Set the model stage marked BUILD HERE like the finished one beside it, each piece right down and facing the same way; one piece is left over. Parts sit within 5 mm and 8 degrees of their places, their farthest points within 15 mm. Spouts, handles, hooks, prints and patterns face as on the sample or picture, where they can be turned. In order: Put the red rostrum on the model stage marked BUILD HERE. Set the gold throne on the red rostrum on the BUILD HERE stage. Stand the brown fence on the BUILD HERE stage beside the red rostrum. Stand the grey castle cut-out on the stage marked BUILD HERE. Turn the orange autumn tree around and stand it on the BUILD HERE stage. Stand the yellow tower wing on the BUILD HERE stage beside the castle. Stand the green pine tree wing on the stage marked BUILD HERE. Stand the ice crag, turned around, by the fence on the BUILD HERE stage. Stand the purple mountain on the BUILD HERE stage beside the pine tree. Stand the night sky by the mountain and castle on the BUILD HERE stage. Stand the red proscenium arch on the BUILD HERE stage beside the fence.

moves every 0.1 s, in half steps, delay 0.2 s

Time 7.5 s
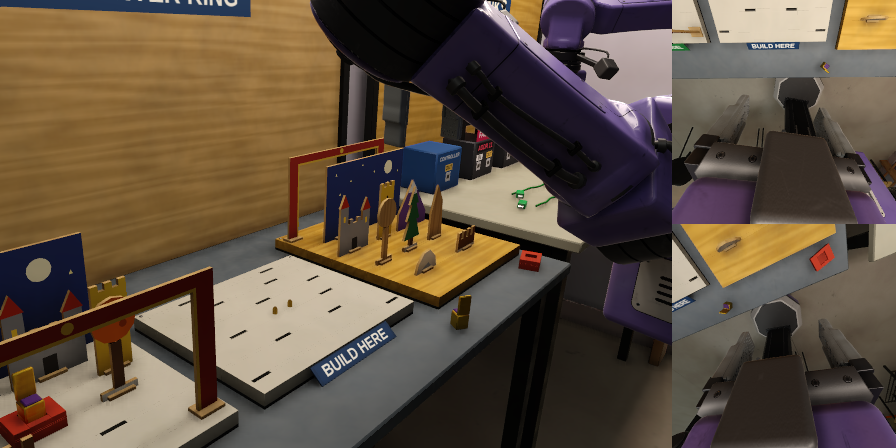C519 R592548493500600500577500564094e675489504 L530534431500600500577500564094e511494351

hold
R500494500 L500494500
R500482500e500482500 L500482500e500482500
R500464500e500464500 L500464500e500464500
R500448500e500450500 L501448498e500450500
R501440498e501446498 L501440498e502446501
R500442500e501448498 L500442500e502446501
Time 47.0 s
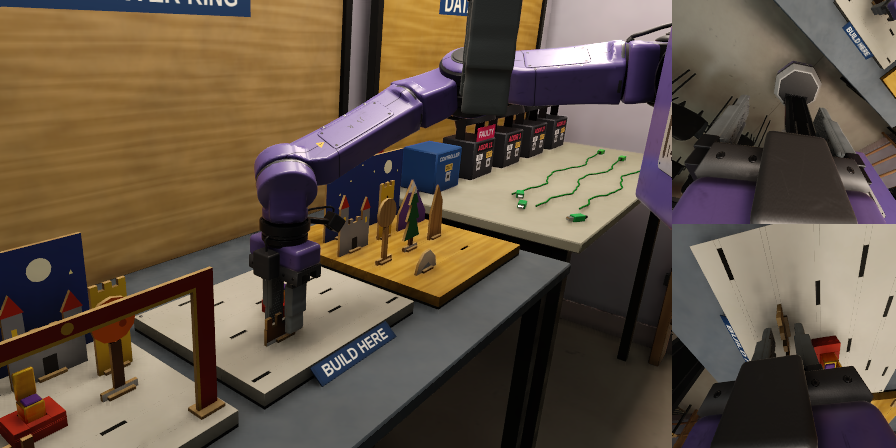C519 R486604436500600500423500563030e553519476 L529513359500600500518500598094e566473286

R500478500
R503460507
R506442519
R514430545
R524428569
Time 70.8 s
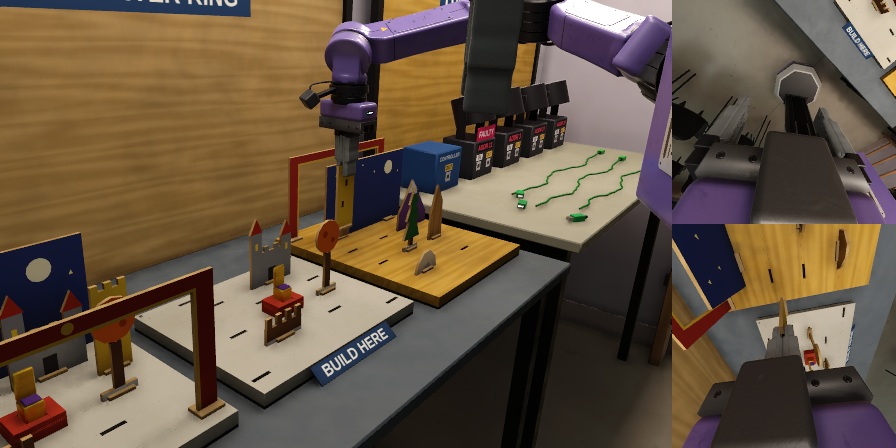C519 R504566504501600500578500437004e585491516 L529513359500600500518500598094e566473286

R453530429
R469538450
R481542471
R491538489
R498528496
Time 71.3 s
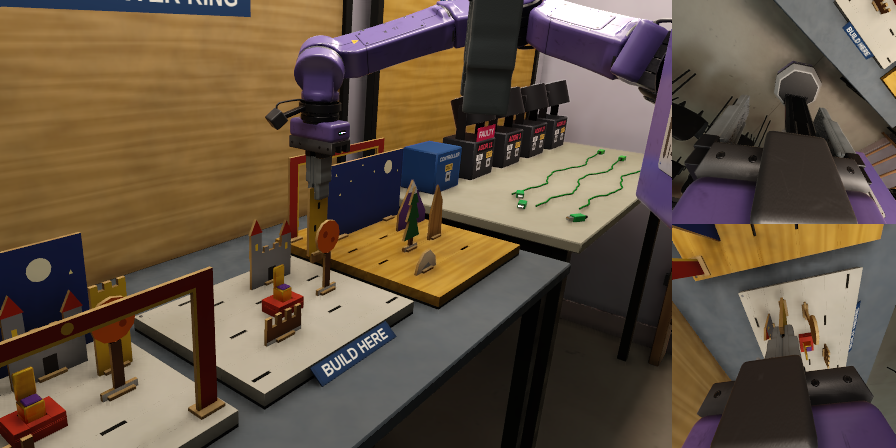C519 R495573489501600500577500437004e573495508 L529513359500600500518500598094e566473286

R500514500
hold
hold
hold
R500502500
R500506500
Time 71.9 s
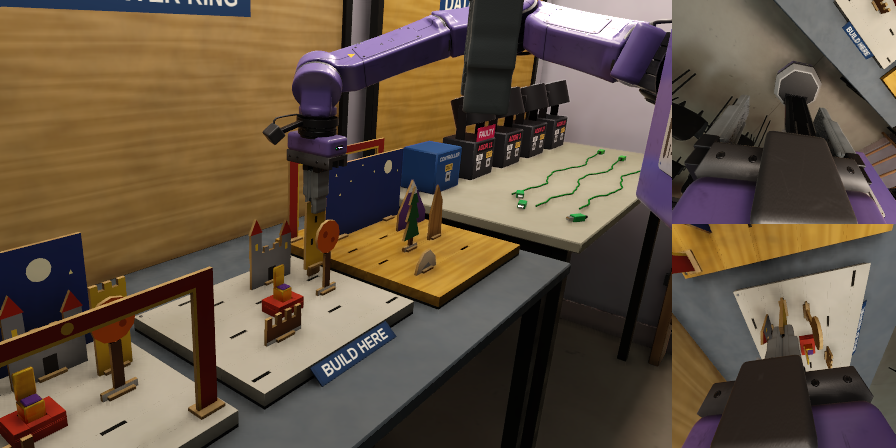C519 R494577488500600500578500437004e572496507 L529513359500600500518500598094e566473286

R500510500
R500514500
R500516500
R500518500
R502520501
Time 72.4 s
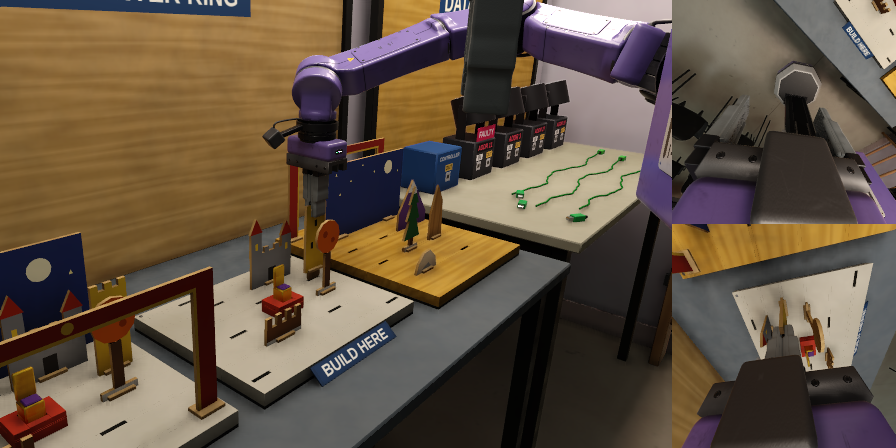C519 R494579488500600500578500437004e571498507 L529513359500600500518500598094e566473286

R502522501
R502524501
R499522502
R500516500
hold
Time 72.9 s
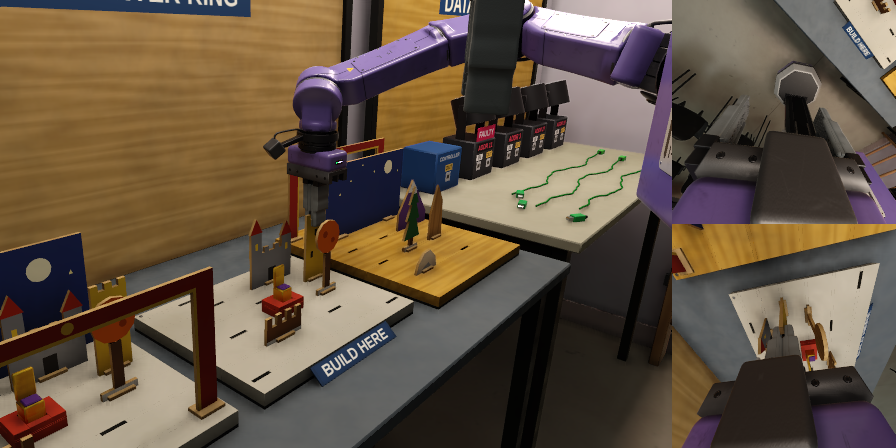C519 R494583488500600500578500437004e571499507 L529513359500600500518500598094e566473286

hold
hold
R500508503
R500502503500500500526
R500500503
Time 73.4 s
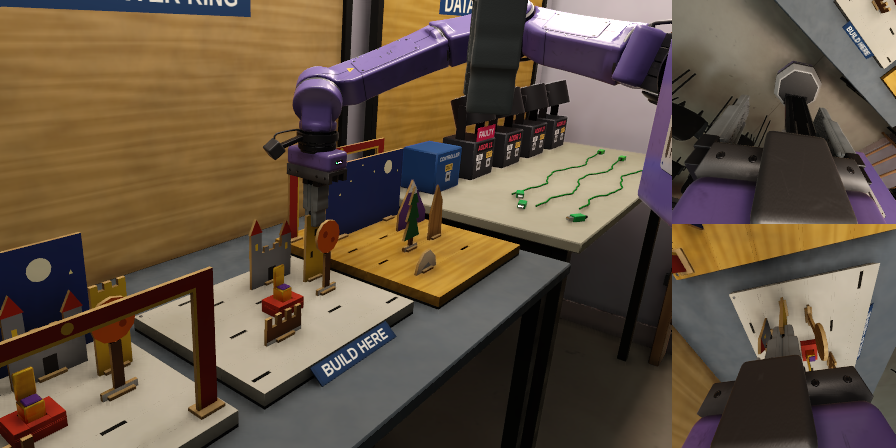C519 R494583488500600500578500437004e571499507 L529513359500600500518500598094e566473286

hold
hold
R501496498
R501488498
R500478500
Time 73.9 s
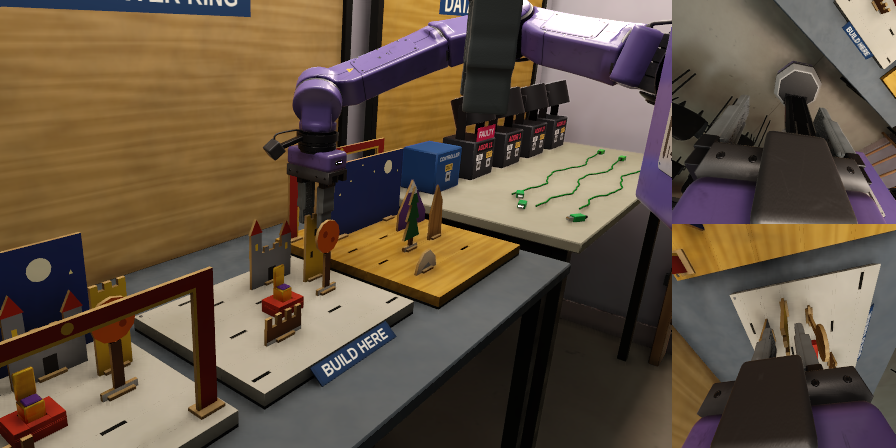C519 R494583488500600500578500437030e571499507 L529513359500600500518500598094e566473286

R508462506
R522448514
R548444525500504500500
R573448539498506499500
R594460551498508499500
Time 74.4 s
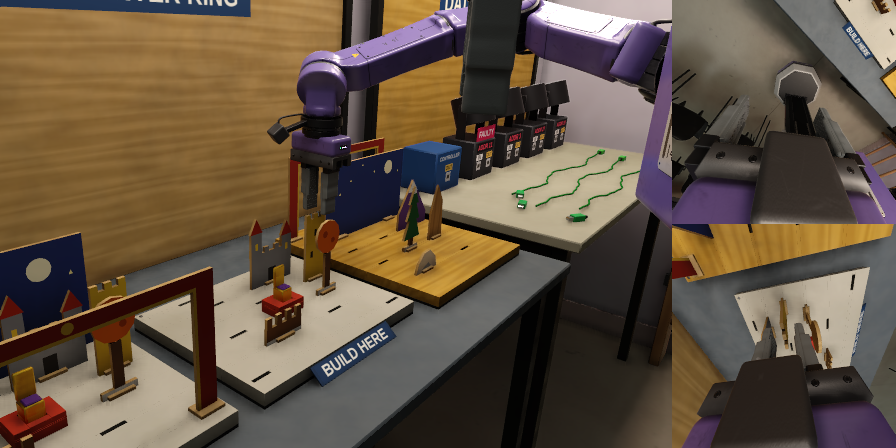C519 R500573491499600500577501436030e576494511 L529513359500600500518500598094e566473286

R605472559498510499500e607498563
R610482563501510498500e617512560
R615488563501510498500e622524554
R616494562501510498500
R616498562500510497500
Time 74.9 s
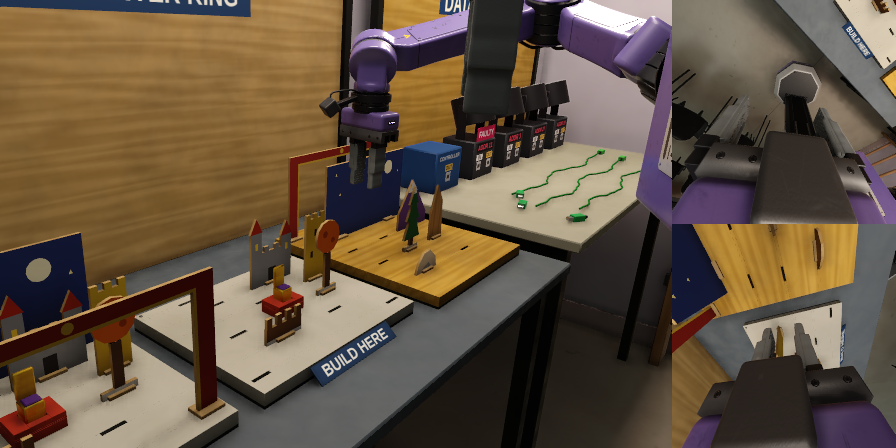C519 R521567504499600500572501431030e601494525 L529513360500600500518500598094e566473286

R616502562500510497500
R615504563500510497500
R614506561501510498500
R614506561501508498500
R614506561501510498500
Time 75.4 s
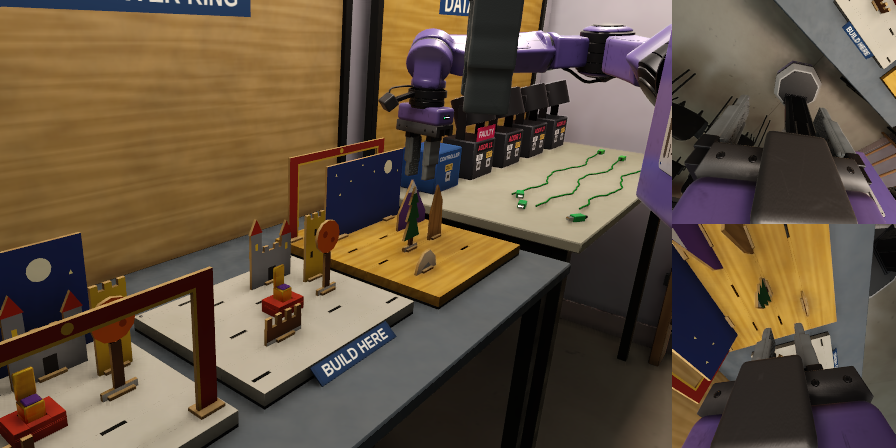C519 R548567519499600500567501426030e631514530 L529513359500600500518500598094e566473286

R615506563501510496500
R616506565501510496500
R615504563501510496500
R607504560502510497500
R594504554502508497500
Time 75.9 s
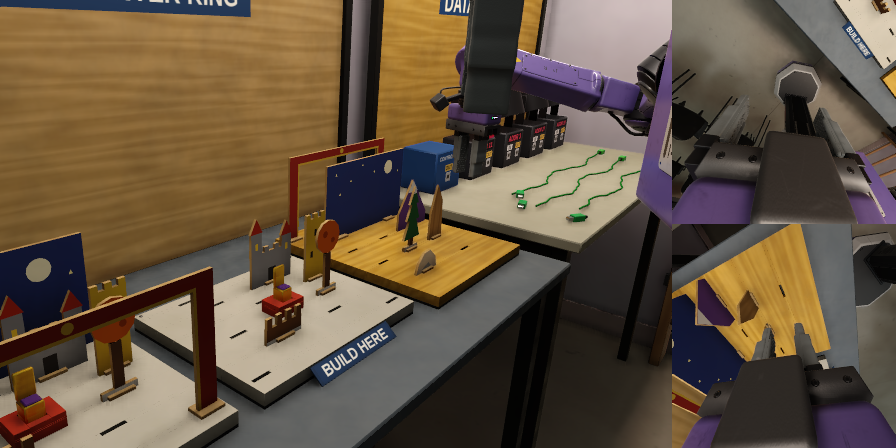C519 R573568533499600499561500421030e655532520 L529513359500600500518500598094e566473285

R579504545501506498500
R564502534
R546502526501502498500
R531500518
R517500510
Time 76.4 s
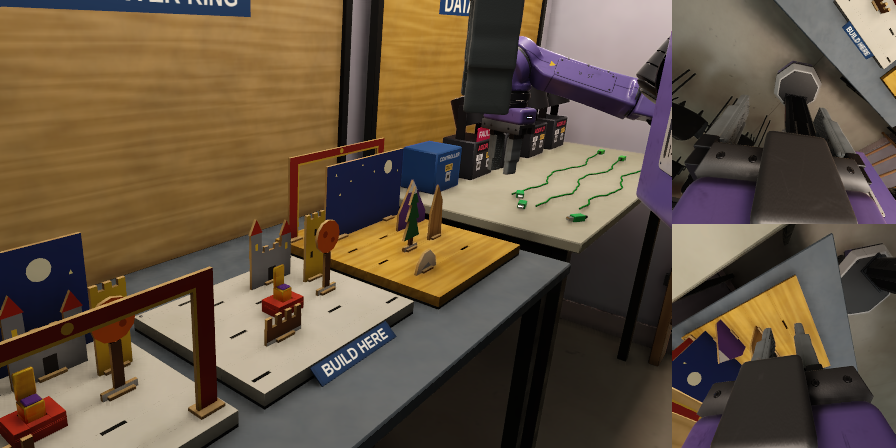C519 R591569543499600500558501418030e666534512 L529513359500600500518500598094e566473286

hold
hold
hold
B500500501
B503500510
B507500527
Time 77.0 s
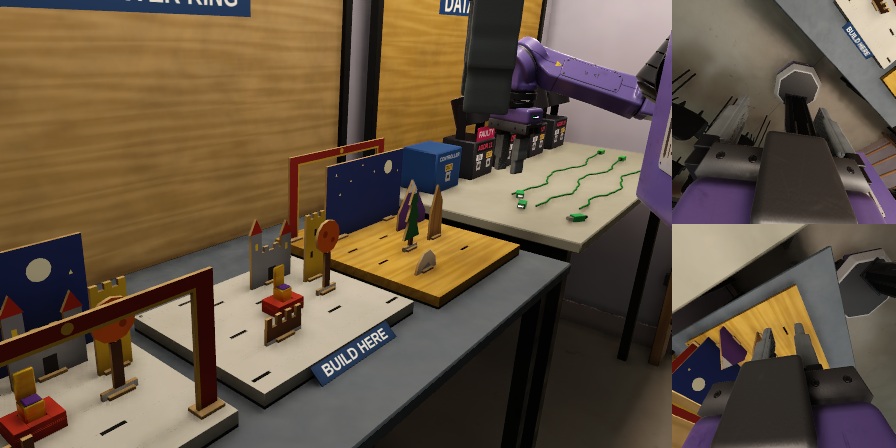C519 R592569544500600500558500418030e668533511 L529513359500600500518500598094e566473285

R496500499 B511500545
L495502496 B514501557
R492500497 L496502495 B516501563
B515501560
B513501551
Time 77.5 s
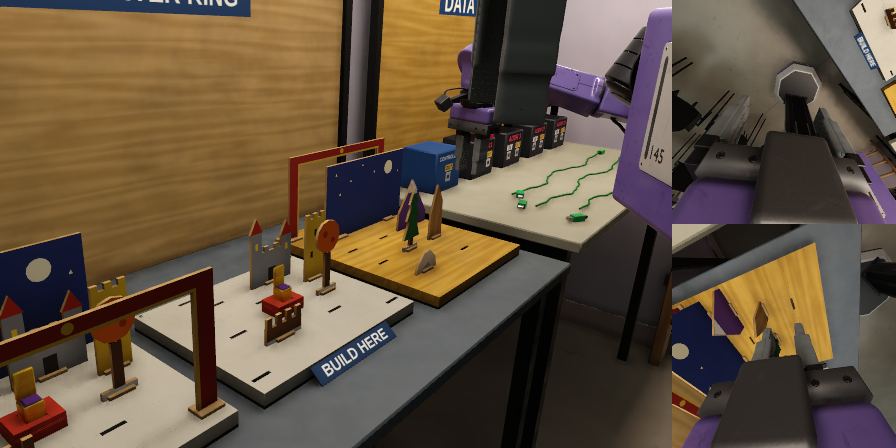C519 R562569536500600500570500429030e641533516 L530513344500600500502500600094e579473277

B509500537
R506500502 B504500518
hold
R506500505 L502498504
hold
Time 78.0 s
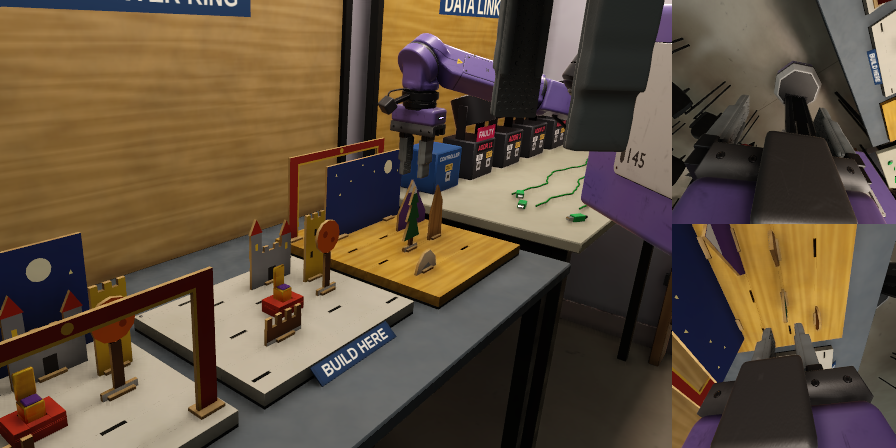C519 R542569528500600500578500437030e623533518 L533513333500600500490500600094e589473272

hold
hold
hold
hold
hold
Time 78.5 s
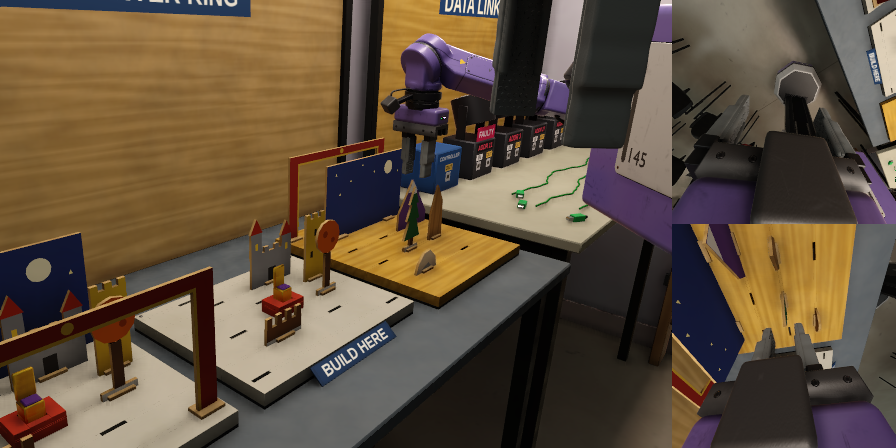C519 R542569528500600500578500437030e624533517 L532513334500600500490500600094e588473273

R500492500
R500486500
R500496497
R501516498
R501540498
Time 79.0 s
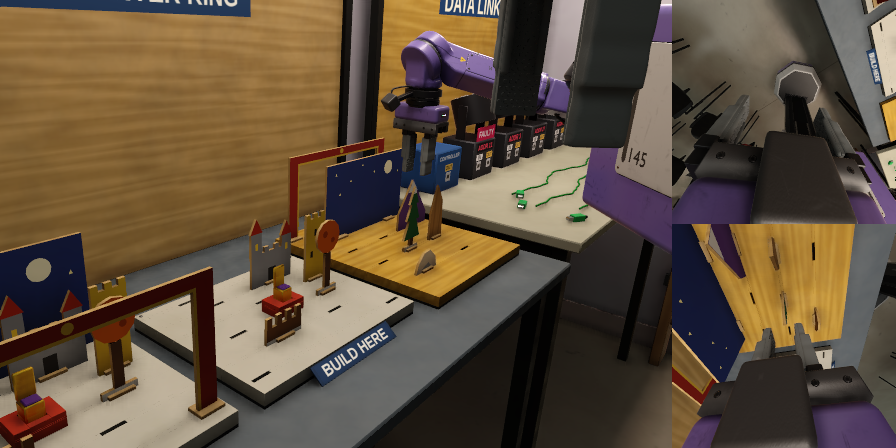C519 R543568528500600500578500437030e624533518 L532513334500600500490500600094e588473273

R500552500
R500556500
R500550500
R500538500
R501526498
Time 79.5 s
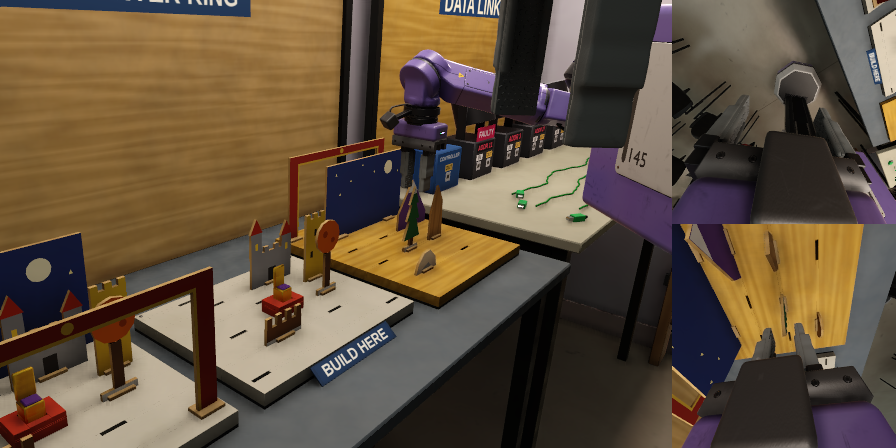C519 R543579528500600500578500437030e625537516 L532513334500600500490500600094e588473273

R501514498
hold
hold
hold
R500500500500500500470
hold
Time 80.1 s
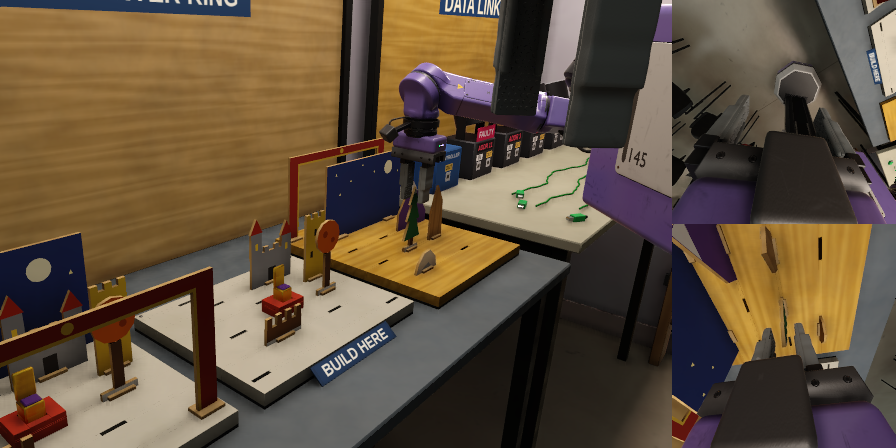C519 R543582528500600500578500437030e625538515 L533513334500600500490500600094e588473273

hold
hold
R500494500
R500486500
R500470500
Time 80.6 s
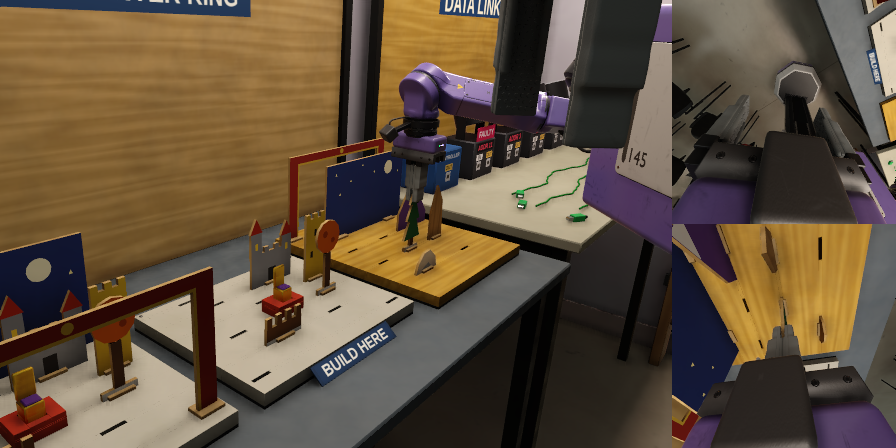C519 R543582528500600500578500437004e625538515 L533513334500600500490500600094e588473273

R498452499
R495432494
R485416487
R471408472
R454408454
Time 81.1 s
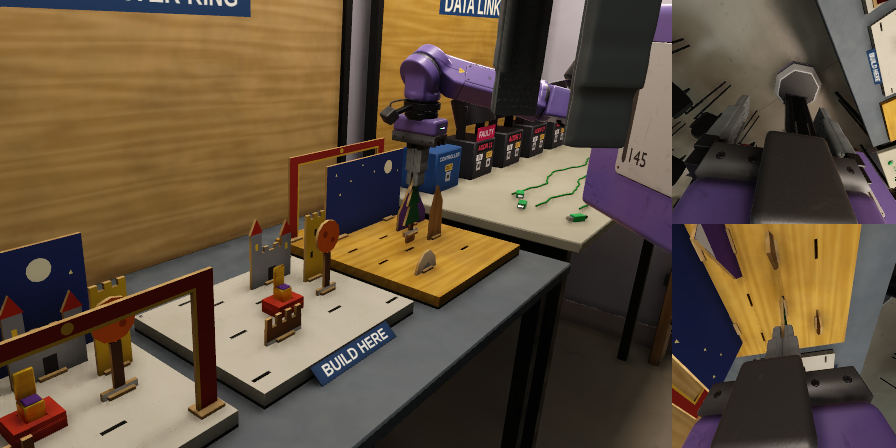C519 R542570527499600500578501437004e623533518 L533513334500600500490500600094e588473273

R439420438
R429432428
R420446422
R417458420
R415468416
